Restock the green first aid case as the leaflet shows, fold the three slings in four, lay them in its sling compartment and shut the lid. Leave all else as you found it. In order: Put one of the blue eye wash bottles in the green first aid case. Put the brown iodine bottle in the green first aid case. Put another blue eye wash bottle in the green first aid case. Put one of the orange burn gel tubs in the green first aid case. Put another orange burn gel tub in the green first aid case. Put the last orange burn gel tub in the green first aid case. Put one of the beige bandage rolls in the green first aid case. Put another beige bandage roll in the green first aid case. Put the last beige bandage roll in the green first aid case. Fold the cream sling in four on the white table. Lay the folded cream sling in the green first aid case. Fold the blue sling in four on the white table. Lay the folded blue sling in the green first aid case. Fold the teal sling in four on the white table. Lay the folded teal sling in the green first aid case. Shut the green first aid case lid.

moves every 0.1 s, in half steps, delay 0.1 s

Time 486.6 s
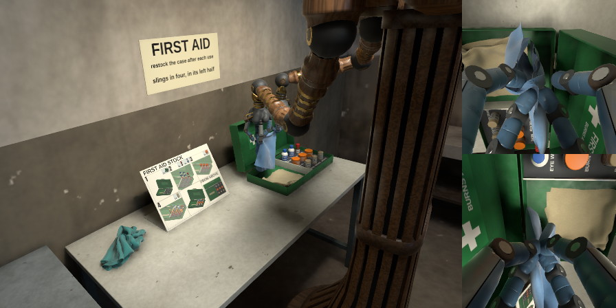C523 R558651686490599499505499400000t500492678i510502678m499511680r488498676e666556672 L530651655499599510400500495017t500535679i536500679m513498671r500510672e560597548

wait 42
Li506500499
hold
Li506500499
Li508500500
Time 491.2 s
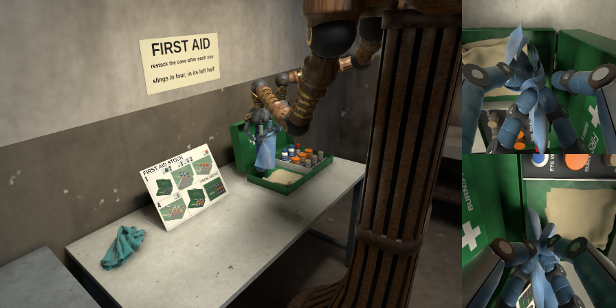C523 R558651686490599499505499400000t500492678i510502678m499511680r488498676e666556672 L530651655499599510400500495017t500535679i539500679m514498670r500511672e560597548

Li509500501
Li509500501
Li509500501
Li509500500
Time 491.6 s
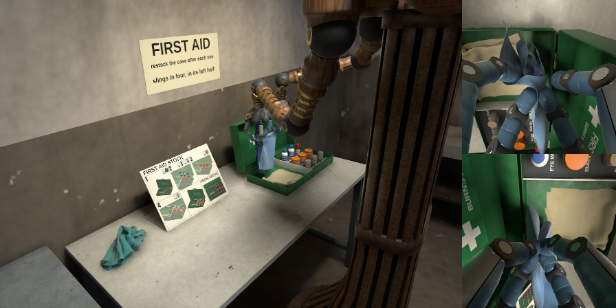C523 R558651686490599499505499400000t500492678i510502678m499511680r488498676e666556672 L530651655499599510400500495017t500535679i547500679m514498670r500511672e560597548

Li509500500
Li509500500
Li509500500
Li508500500
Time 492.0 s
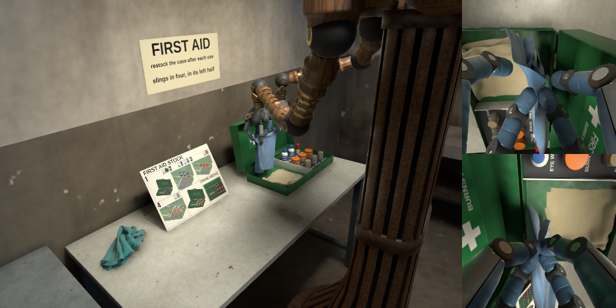C523 R558651686490599499505499400000t500492678i510502678m499511680r488498676e666556672 L530651655499599510400500495017t500535679i559500679m514498670r500511672e560597548

hold
hold
hold
hold
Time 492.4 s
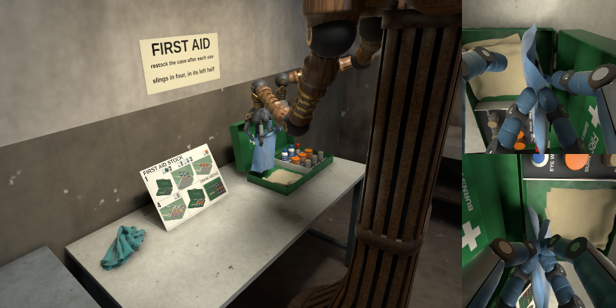C523 R558651686490599499505499400000t500492678i510502678m499511680r488498676e666556672 L530651655499599510400500495017t500535679i566500679m514498670r500511672e560597548

hold
hold
hold
hold
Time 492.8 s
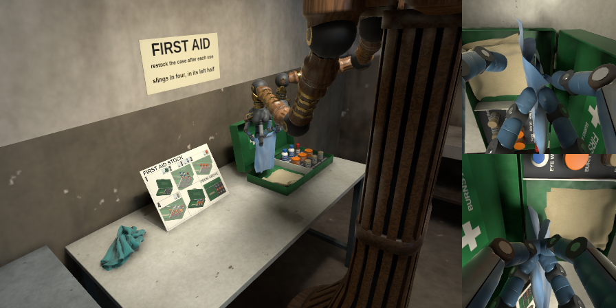C523 R558651686490599499505499400000t500492678i510502678m499511680r488498676e666556672 L530651655499599510400500495017t500535679i567500679m514498670r500511672e560597548

hold
hold
hold
hold
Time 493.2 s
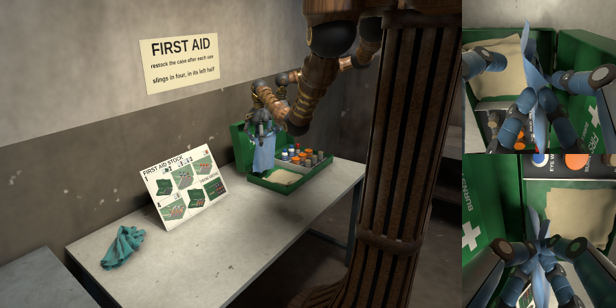C523 R558651686490599499505499400000t500492678i510502678m499511680r488498676e666556672 L530651655499599510400500495017t500535679i567500679m514498670r500511672e560597548

hold
hold
hold
hold
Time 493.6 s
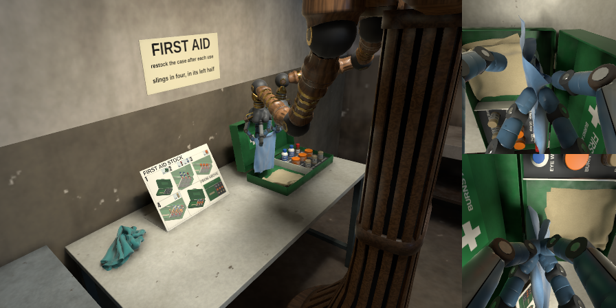C523 R558651686490599499505499400000t500492678i510502678m499511680r488498676e666556672 L530651655499599510400500495017t500535679i567500679m514498670r500511672e560597548

hold
hold
hold
hold
